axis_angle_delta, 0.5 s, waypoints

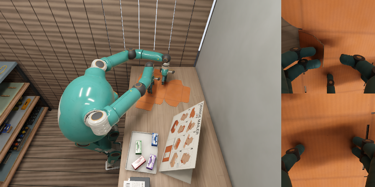R 480 220 20, 10 -7 -99, -48 -88 2, 94, tips 0 -56 146, 12 55 147, -12 55 146. L 594 241 45, -4 -15 -99, -45 -88 15, 37, tips 0 29 130, 12 -29 132, -12 -20 129. Base. Camera 204 -694 1030, 12 65 -75, 98 -20 -1

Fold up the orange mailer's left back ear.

right position: 0.0 0.0 -1.1; rotation: 0.52 -0.80 0.30 0.7; gripper: 9.5; thumb: 0.0 -0.1 0.0; index: 0.0 -0.1 0.0; middle: 0.0 0.1 0.1
left position: -0.5 -1.0 -1.9; rotation: -0.92 0.35 -0.17 0.4; gripper: 4.0; thumb: 0.0 0.0 0.0; index: 0.0 0.1 -0.1; middle: 0.0 -0.9 0.2
base: 0.0 0.0 0.0
